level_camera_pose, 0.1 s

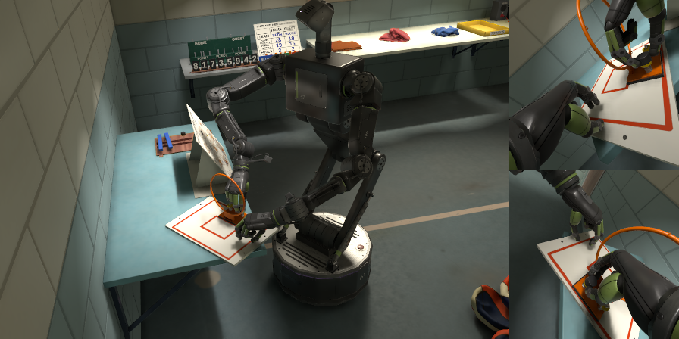R -103 958 1346, -2 100 -9, -27 -9 -96, 21, tips 15 29 124, 24 65 126, 6 65 125, -10 40 66, -21 39 60. L -83 985 1199, -41 91 4, 91 41 -9, 30, tips 15 -25 124, 24 -69 125, 6 -70 125, -10 -40 66, -22 -39 59. Base. Camera 1724, -3 51 86, 100 6 0
R474739587498600491473491404021t500500500i500500500m500500500r500500500l500500500 L479746550459591504591541491030t500500500i500500500m500500500r500500500l500500500 B500500500

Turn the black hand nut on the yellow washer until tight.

R474740587499600491455491411019t500504500i500502500m500502501 L480749550460591504591541491042t499513502
